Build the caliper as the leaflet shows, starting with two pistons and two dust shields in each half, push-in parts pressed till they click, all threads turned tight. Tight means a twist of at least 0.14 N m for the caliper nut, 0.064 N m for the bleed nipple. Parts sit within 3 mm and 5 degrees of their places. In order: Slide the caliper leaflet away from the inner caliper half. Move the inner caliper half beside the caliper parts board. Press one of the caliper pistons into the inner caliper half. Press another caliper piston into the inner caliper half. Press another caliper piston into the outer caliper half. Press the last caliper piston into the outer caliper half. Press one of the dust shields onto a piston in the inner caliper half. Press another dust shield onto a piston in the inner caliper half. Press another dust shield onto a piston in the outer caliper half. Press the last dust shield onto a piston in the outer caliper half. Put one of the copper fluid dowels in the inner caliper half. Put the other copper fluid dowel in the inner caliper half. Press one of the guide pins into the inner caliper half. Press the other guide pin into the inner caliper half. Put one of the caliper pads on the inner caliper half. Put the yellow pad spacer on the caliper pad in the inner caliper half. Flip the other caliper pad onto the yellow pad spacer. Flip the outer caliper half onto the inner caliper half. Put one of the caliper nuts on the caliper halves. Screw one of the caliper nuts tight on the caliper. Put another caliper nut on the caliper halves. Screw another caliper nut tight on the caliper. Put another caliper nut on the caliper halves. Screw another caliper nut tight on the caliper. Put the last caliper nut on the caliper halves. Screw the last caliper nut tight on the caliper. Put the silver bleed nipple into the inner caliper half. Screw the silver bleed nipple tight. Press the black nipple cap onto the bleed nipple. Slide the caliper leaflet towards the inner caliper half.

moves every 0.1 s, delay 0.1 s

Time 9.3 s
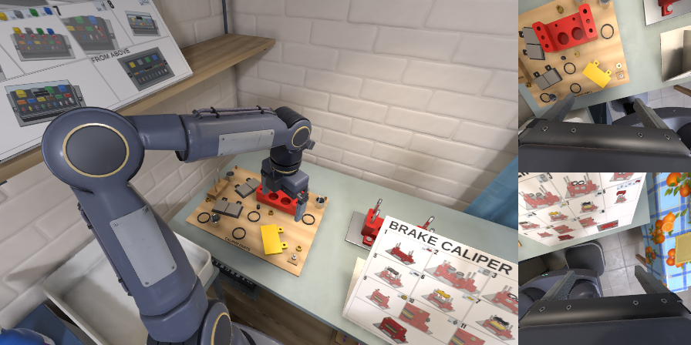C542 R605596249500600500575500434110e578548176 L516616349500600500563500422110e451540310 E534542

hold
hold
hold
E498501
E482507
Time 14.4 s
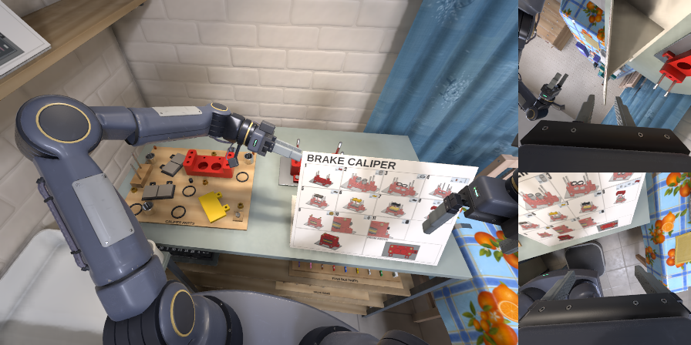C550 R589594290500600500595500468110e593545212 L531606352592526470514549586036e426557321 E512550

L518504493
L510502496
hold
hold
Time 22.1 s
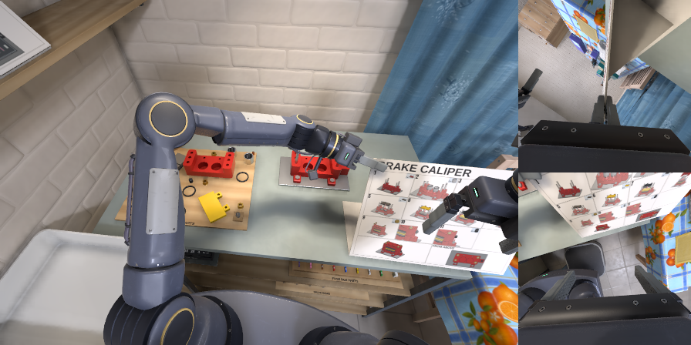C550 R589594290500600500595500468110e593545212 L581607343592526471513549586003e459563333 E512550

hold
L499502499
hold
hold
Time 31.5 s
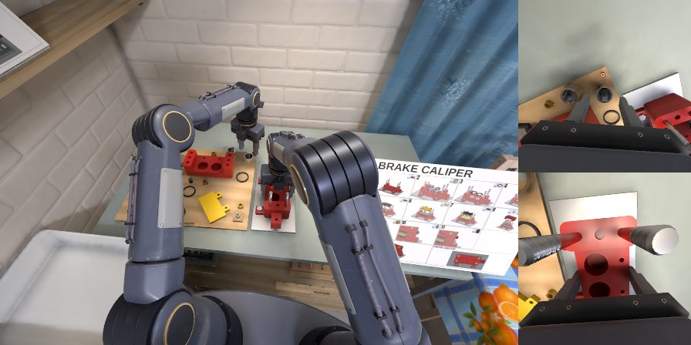C550 R518663361500600500599500490082e525557297 L494652404500600500581500442054e455573338 E512550

R501501499500501500518
hold
hold
hold
hold
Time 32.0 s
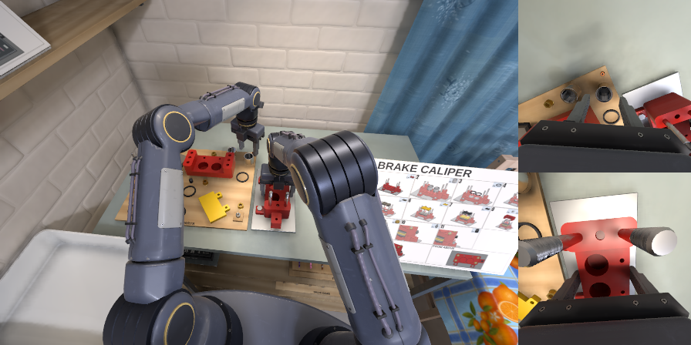C550 R518662362500600500599500489100e525557298 L494653404500600500581500442054e455573339 E512550

hold
hold
hold
hold
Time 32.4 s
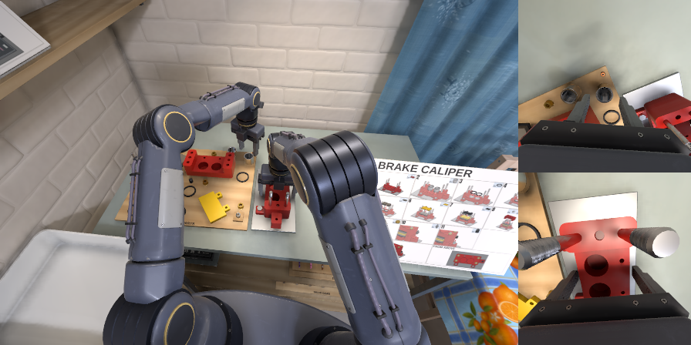C550 R518663361500600500599500489100e525557298 L494652404500600500581500442054e455573339 E512550

hold
hold
Le507497499
Le513494497
Le516493496
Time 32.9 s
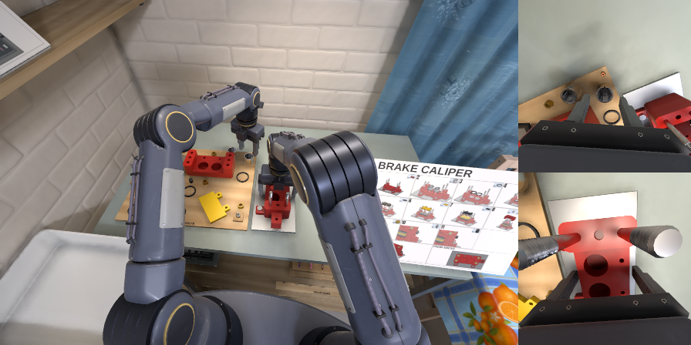C550 R518663361500600500599500489100e525558298 L494653404500600500582500442054e457572338 E512550

Le517494496
Le517494496
Le515496497
hold
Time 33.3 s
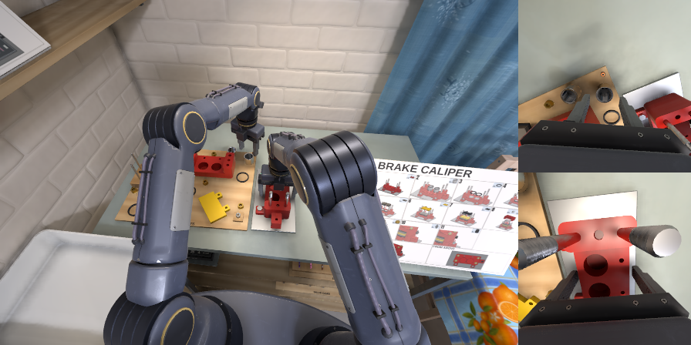C550 R518663361500600500599500489100e525558299 L494653404500600500581500442054e463569336 E512550

R500499499
hold
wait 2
L500506498
L499513498
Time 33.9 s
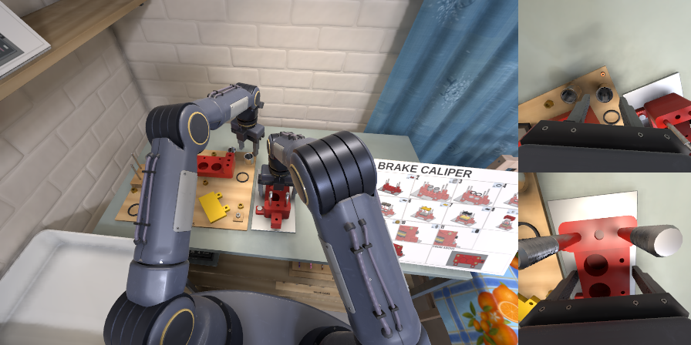C550 R518663361500600500599500489100e525558299 L494653404500600500581500442054e464569336 E512550

L499517498
L499515499
L500508499
hold
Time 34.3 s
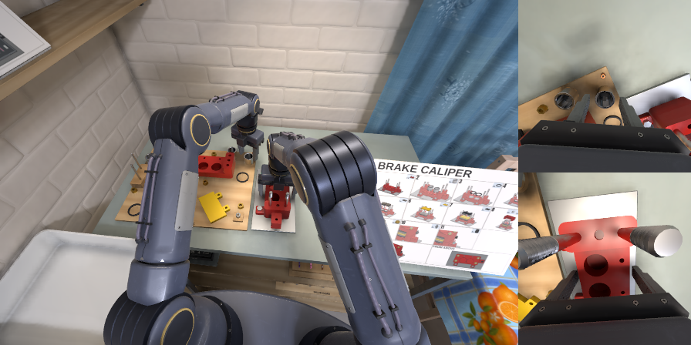C550 R518663361500600500599500489100e525558298 L493660404500600500581500442054e464571337 E512550

hold
L501499499501499500460
L501499499500499500460
L500499499500500500460
hold
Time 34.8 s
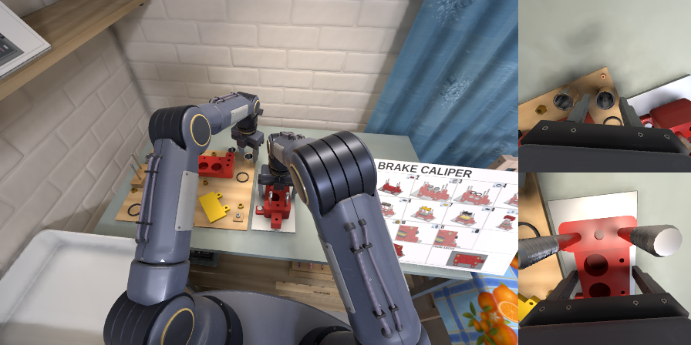C550 R518663361500600500599500489100e525558299 L493660404500600500582500443039e464571337 E512550

L500499499500500500461
hold
hold
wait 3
R501487499 L500487498
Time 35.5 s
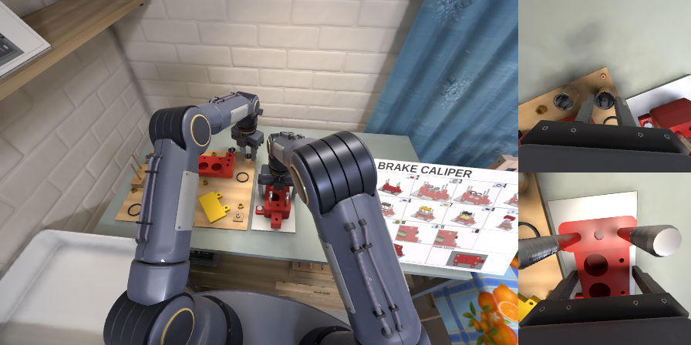C550 R518663361500600500599500489100e525558299 L493660404501600500582499443037e464571337 E512550

R501473499 L500474498
R500458499 L501458499
R500450498 L502449498
R502444496e506481479 L506445491
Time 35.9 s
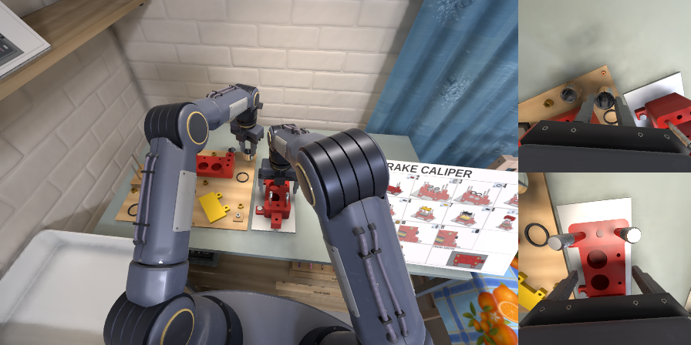C550 R518648361500600500599500489100e527551293 L493645404500600500582500443037e463566334 E512550

R505445490 L512449482
R511459476 L519461470
R519473462 L526471461
R524489451 L530479454
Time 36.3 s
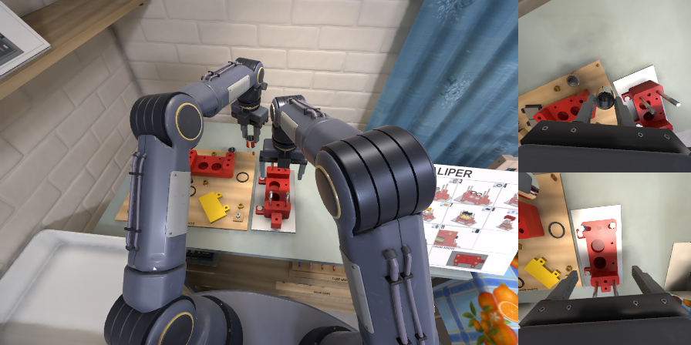C550 R521632355500600500599500489100e532541280 L499630395501600500582500443037e464555325 E512550

R525497449 L530482454
R528502450 L530485454
R532503451 L529491455
R536503452 L524511463
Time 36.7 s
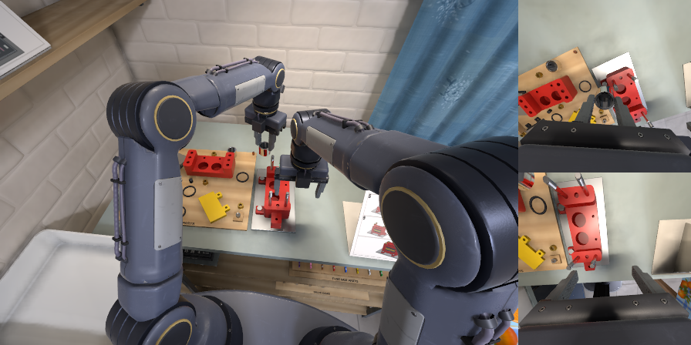C550 R531631335500600500599500489100e543532265 L510623377500600500582500443037e464545314 E512550

R537502456e532490466 L516533476
R540502460e534493467 L508549487
R543502464500500499500 L502550495
R547503467 L500542499
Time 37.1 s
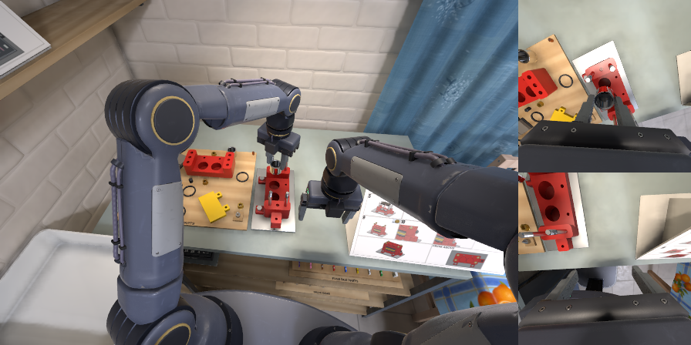C550 R549632315500600500599500489100e557529251 L516640368500600500582500443037e467547316 E512550

R550503470 L500531499
R552502476 L500515499
R554502481
R557502487
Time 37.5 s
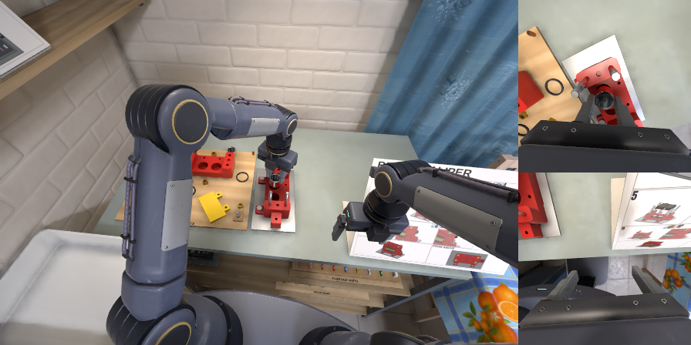C550 R569634304500600500599500489100e576532239 L516648368500600500582500443037e469550319 E512550

R557502492
R559502497
R557502500
R556501505e475492535
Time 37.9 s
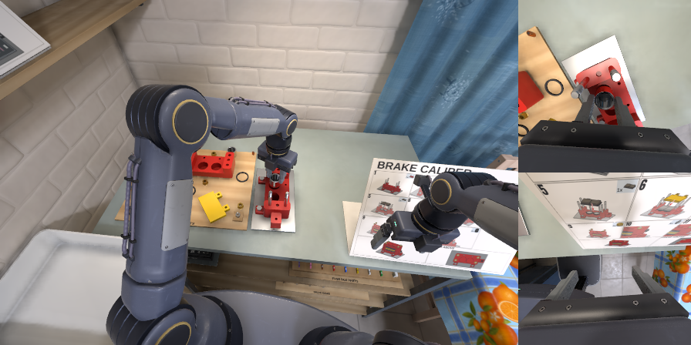C550 R590635302499600500599501489100e578532239 L516648368500600500582500443037e469550319 E512550

R557501509
R557502512
R553502512
R543501509 L499499499
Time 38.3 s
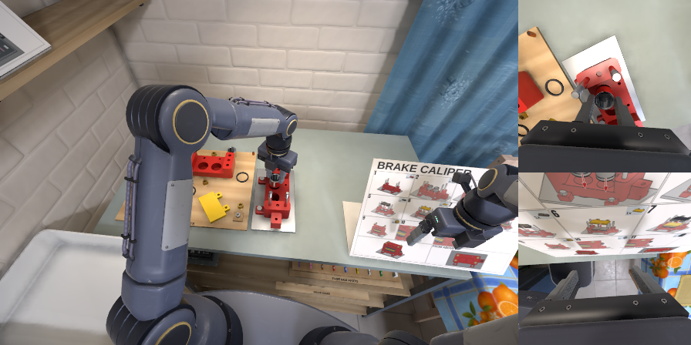C550 R613636305500600500599500489100e573532258 L516648368500600500582500443037e469550319 E512550

R531501506
R516500503
hold
hold
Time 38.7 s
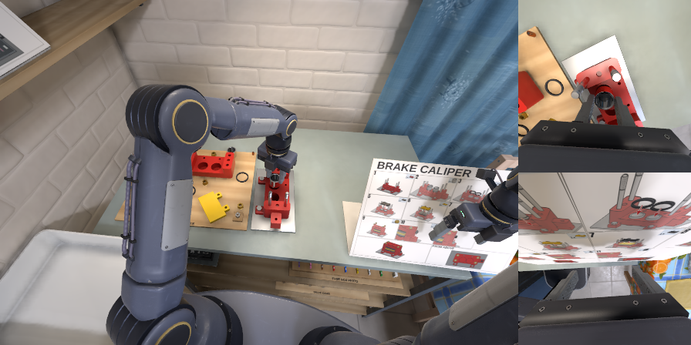C550 R624637307500600500599500489100e575535264 L516648368500600500582500443037e469550319 E512550

hold
hold
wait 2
R498498500 L498499500
hold
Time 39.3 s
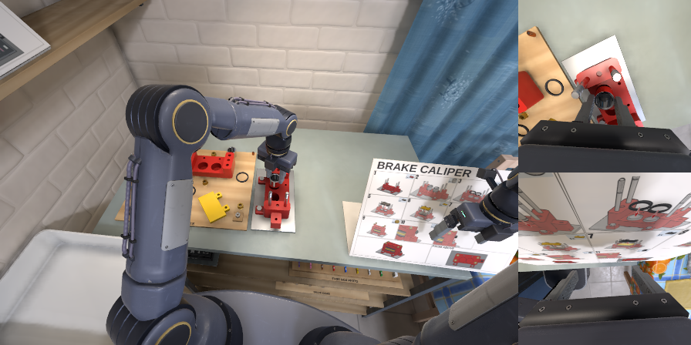C550 R624636308500600500599500489100e575534264 L515648368500600500582500443037e469550319 E512550

hold
hold
L499502499
L499505499
L499506500
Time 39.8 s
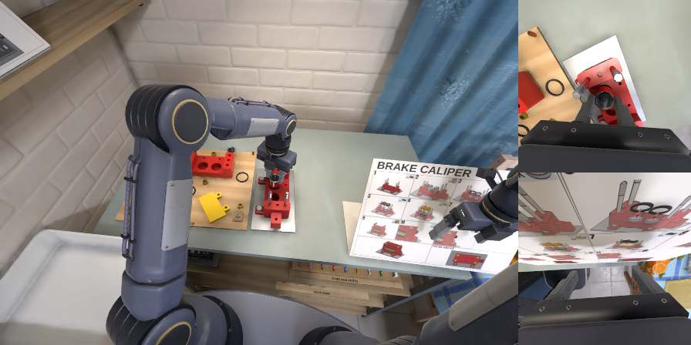C550 R624636308500600500599500489100e575534264 L515649368500600500582500443037e469550319 E512550

L499505500
L499505499
L499504499
L499503500
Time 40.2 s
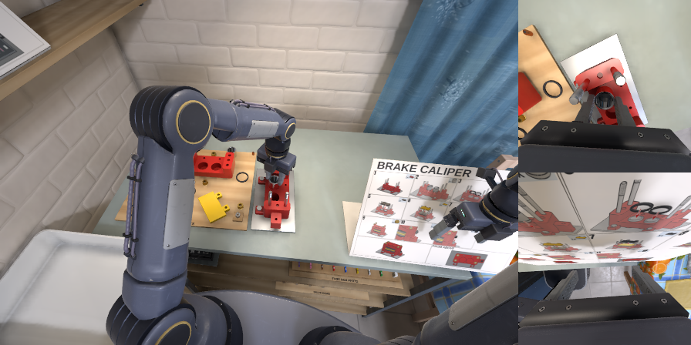C550 R624636308500600500599500489100e575534264 L515652368500600500582500443037e469551320 E512550

hold
hold
L499505499
L499510499
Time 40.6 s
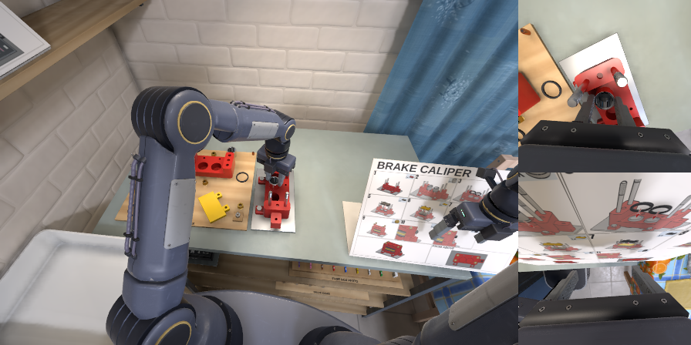C550 R624636308500600500599500489100e575534264 L515654368500600500582500443037e470552321 E512550

L499513499
L500512499500500500510
L500507499501500500508
hold
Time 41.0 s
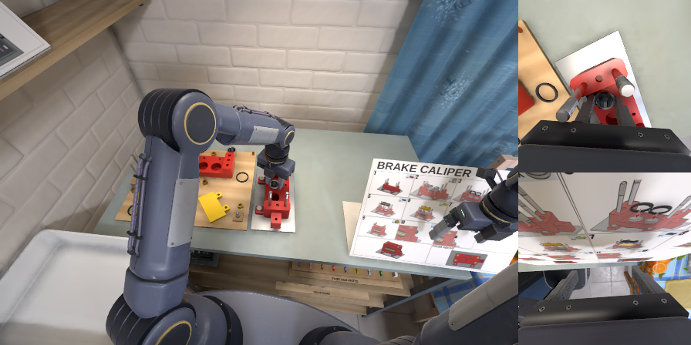C550 R624636308500600500599500489100e575534264 L515657368500600500582500443037e471553322 E512550

hold
L499503499
R499499499
L499499499500500500500
L499494499
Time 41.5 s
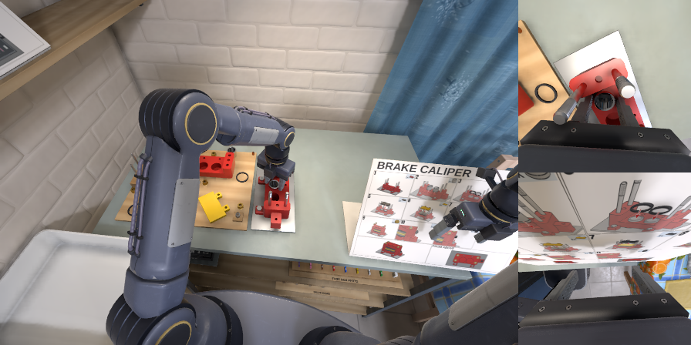C550 R624636308500600500599500489100e575534264 L515658368500600501582500443045e471553322 E512550

L499489499
L500490499
hold
hold
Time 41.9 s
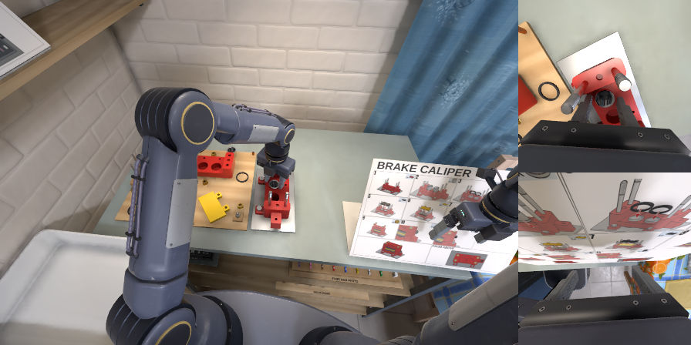C550 R624636308500600500599500489100e575534264 L515655368500600500582500443045e470552321 E512550

L499499499500500500482
L499499499
hold
hold
hold
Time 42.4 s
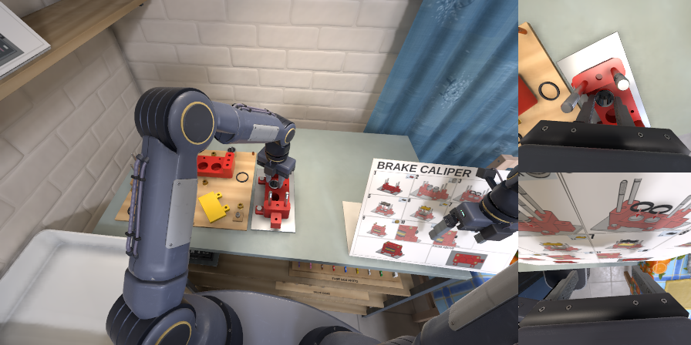C550 R624636308500600500599500489100e575534264 L515655368500600500582500443027e470552321 E512550

hold
L499500499
L499505499
L499510499
L499513500
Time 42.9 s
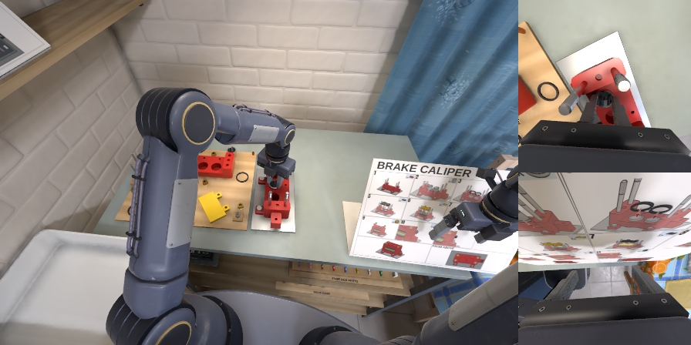C550 R624636308500600500599500489100e575534264 L515656368500600500582500443027e471553322 E512550

L499516500
hold
L499516500
L499516500
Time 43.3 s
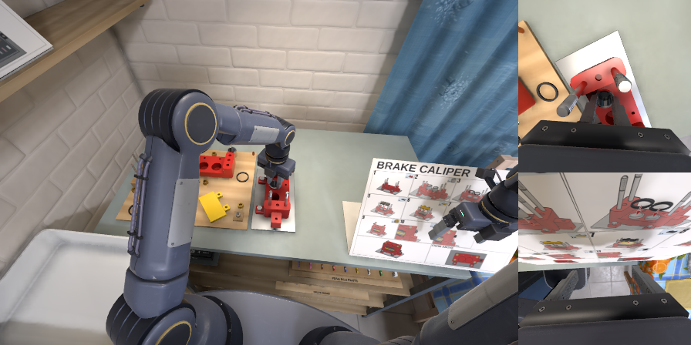C550 R624636308500600500599500489100e575535266 L516657369500600500582500443027e471553323 E512550

hold
hold
L499518500
L499519500
hold
L499520500
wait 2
L499508500
L499495500500500500527
L499474500500499500500
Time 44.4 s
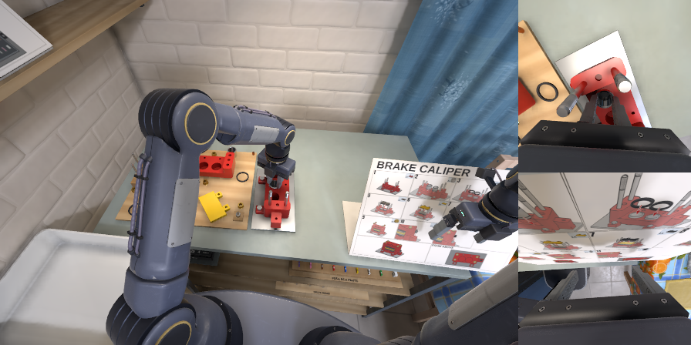C550 R624636308500600500599500489100e575535264 L515656368500600500582500443027e471553322 E512550

L499453500
L497444501501498500500
L492448506500498500500
L481462519500497500500
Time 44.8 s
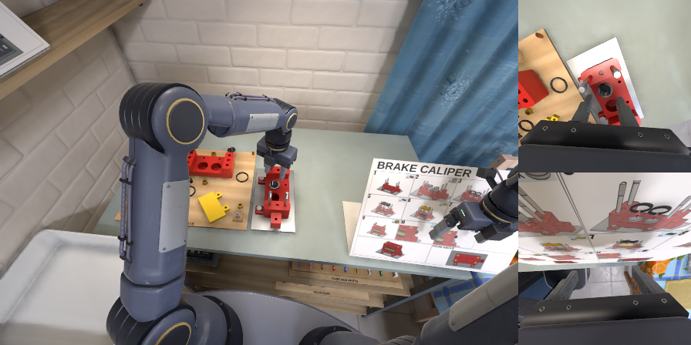C550 R624636308500600500599500489100e575534264 L515638369500600501583500444054e466546315 E512550

L470479531500497500500
L463493539500496500500
L461501540500496500500
L462505540500497500500
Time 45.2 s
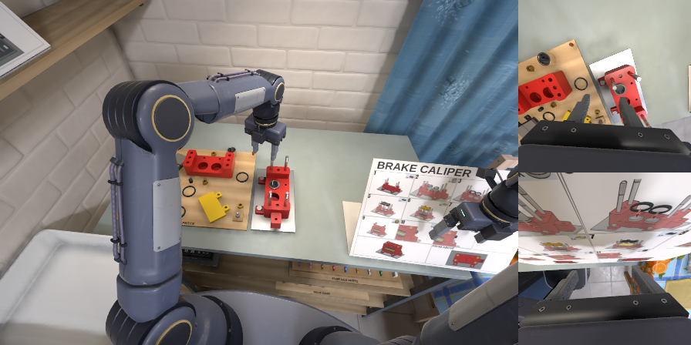C550 R624636308500600500599500489100e575534264 L501631384500600500586500449054e462550320 E512550

L461505541500497500500
L462505540500497500500
L461506540501496500500
L463509539501496500500
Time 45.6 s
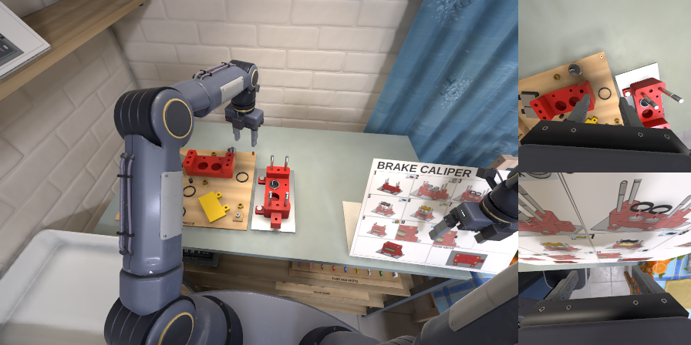C550 R624636308500600500599500489100e575534264 L486633402500600500588500453054e459559329 E512550

L465514536501496500500
L476529525500497500500
L489541512
L497540503501499500500
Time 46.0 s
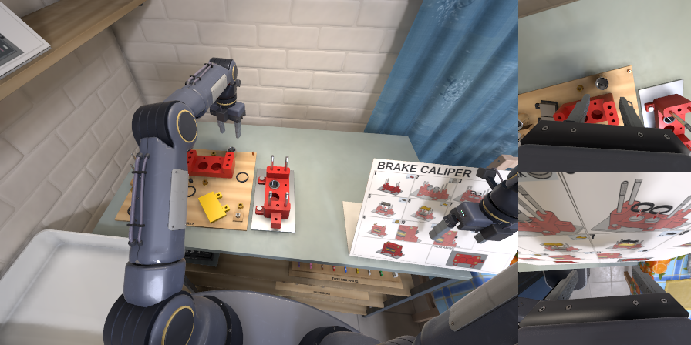C550 R624636308500600500599500489100e575534264 L477642413500600499590499457054e458572338 E512550

L499530499
L499515499
L500505499
L500500499
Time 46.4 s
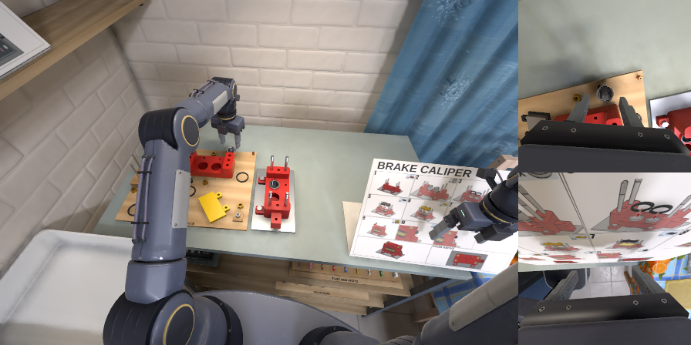C550 R624636308500600500599500489100e575534264 L476652413500600501590500457054e458574339 E512550

hold
L500500499
L500507499
L500514498
L500517498
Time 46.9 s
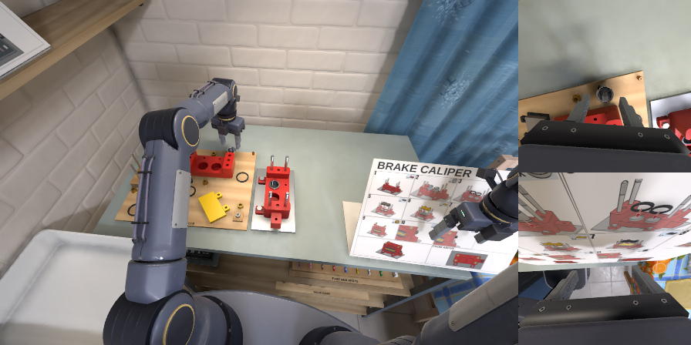C550 R624636308500600500599500489100e575534264 L476654413500600501590500457054e458575340 E512550

L500515499
L499509499
hold
hold
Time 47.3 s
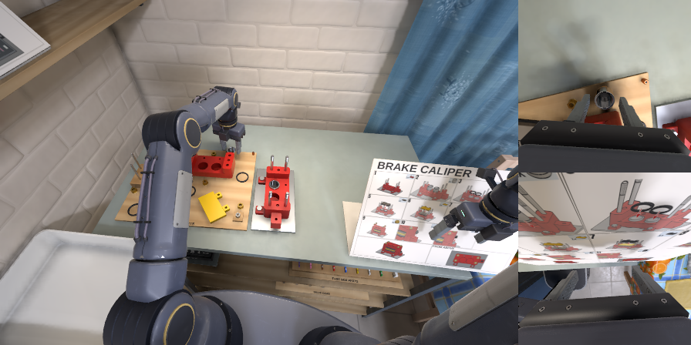C550 R624636308500600500599500489100e575534264 L476660413500600501590500457054e458576340 E512550

L500499499500499500460
L500500499500499501460
L500500499500500500460
L500499499500501500460
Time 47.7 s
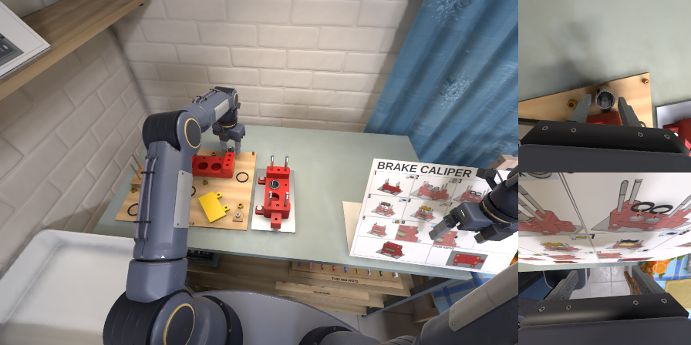C550 R624636308500600500599500489100e575534264 L476660413500600500591500458037e458576340 E512550

L500499499500500500463
L500499499
hold
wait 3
L500488499
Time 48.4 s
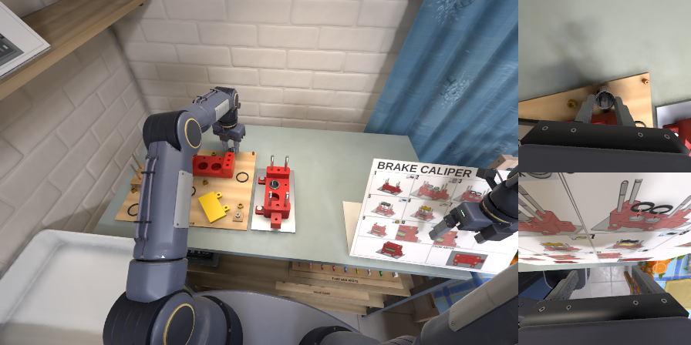C550 R624636308500600500599500489100e575534264 L476660413500600500591500458036e458576340 E512550

L500475499500499500500
L500460498500497500500
L502453494500496500500
L511461482500495500500
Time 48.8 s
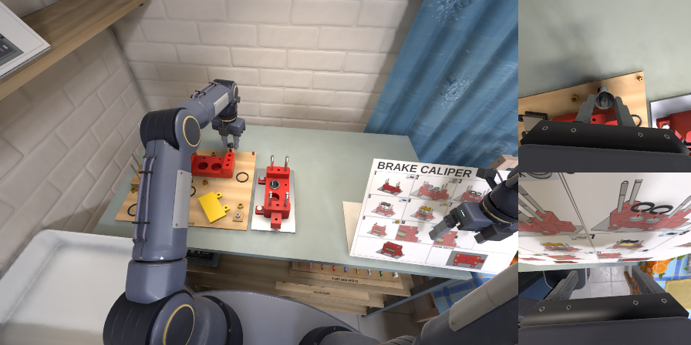C550 R624636307500600500599500489100e575534264 L476649413500600500592500460036e458571337 E512550

L522476468500494500500
L528491458500493500500
L530499455500493500500
L531504454499493500500
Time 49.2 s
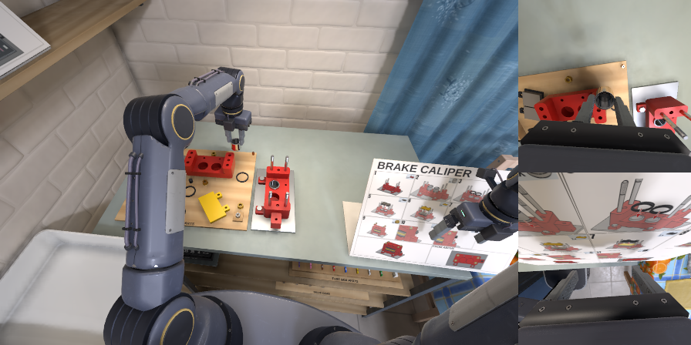C550 R624636308500600500599500489100e575534264 L485640399500600501595501468036e459557327 E512550

L531505454499493500500
L531505454500493500500
L530504455500493500500
L530504455500493500500
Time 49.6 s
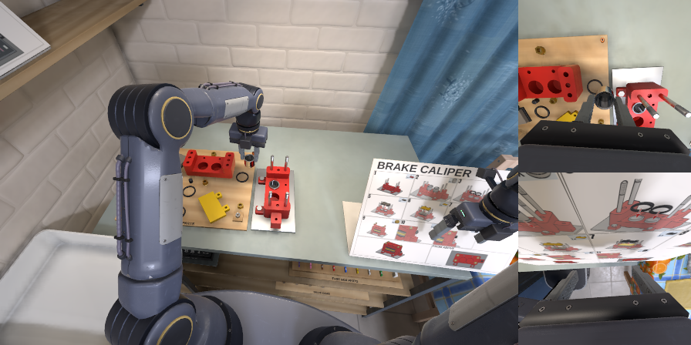C550 R624636308500600500599500489100e575534264 L498643380499600500598501478036e463548318 E512550

L530504455499493500500
L530504455499494500500
L527504459500494500500
L519508471500496500500
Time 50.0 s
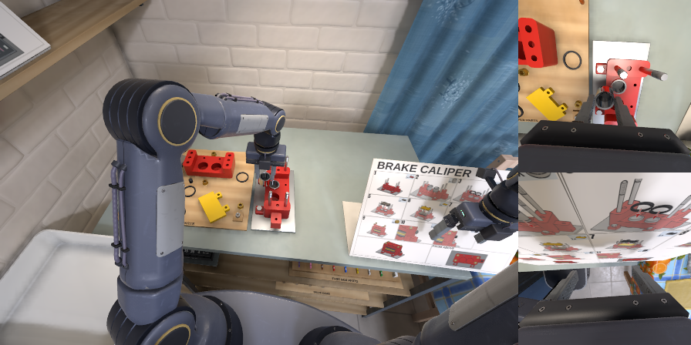C550 R624636308500600500599500489100e575534264 L510645362499600500599501488036e468543311 E512550

L511512482500498500500
L504509493
hold
L499499499
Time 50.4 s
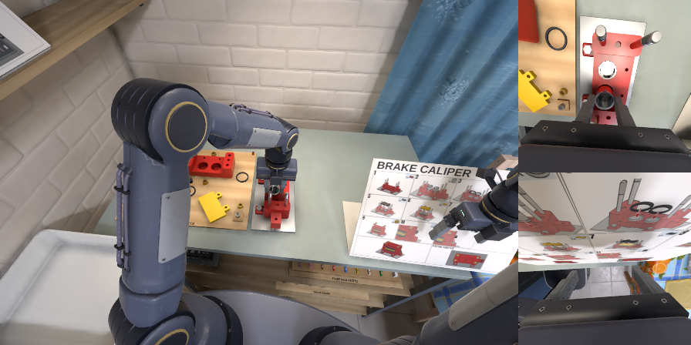C550 R624636308500600500599500489100e575534264 L514649356499600500600501491036e471544310 E512550

hold
hold
L499501499500499500500
L499504499
L499506499
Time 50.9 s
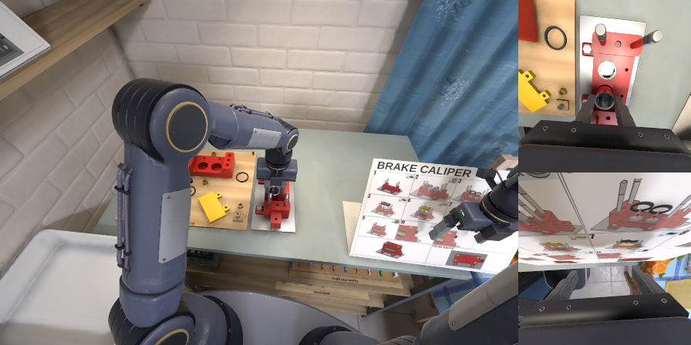C550 R624636308500600500599500489100e575534264 L514650356499600500600501491036e471544310 E512550

L499506500
L499505500
L499505499
hold
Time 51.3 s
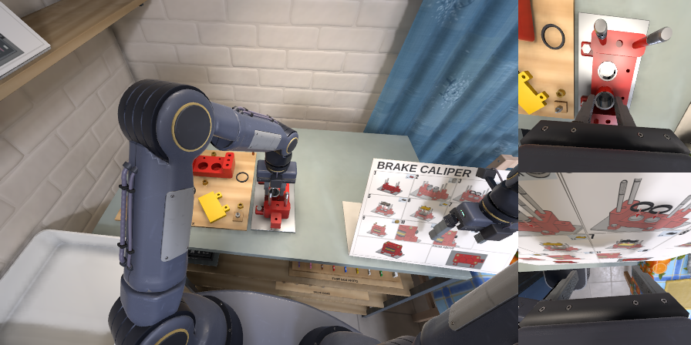C550 R624636308500600500599500489100e575534264 L514652356499600500600501491036e472545311 E512550

hold
hold
hold
L499504499
L499510499
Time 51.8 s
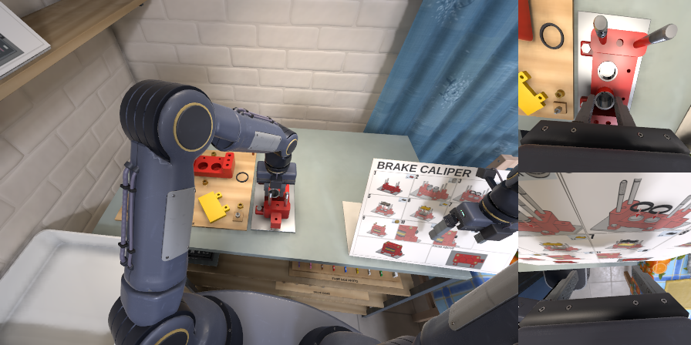C550 R624636308500600500599500489100e575534264 L514653356499600500600501491036e472545312 E512550

L499513500
L499512500500500500510
L499507499500500499508
L499503499
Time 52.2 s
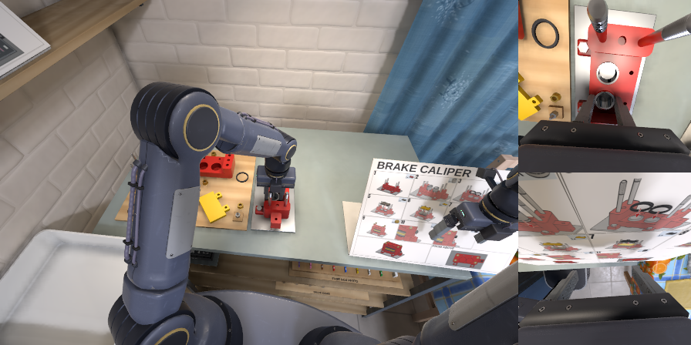C550 R624636308500600500599500489100e575534264 L514658356500600500600500491046e474547314 E512550

L499501499500500500500
L499500499
L499495500
L499489500
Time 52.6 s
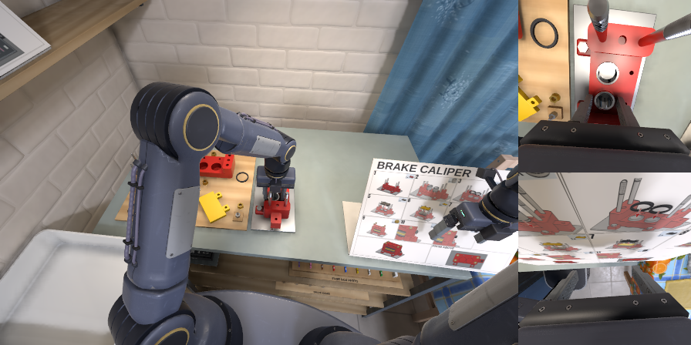C550 R624636308500600500599500489100e575534264 L514657356499600500600501491044e473547314 E512550

hold
L499495499
hold
L499499499500500500483
hold
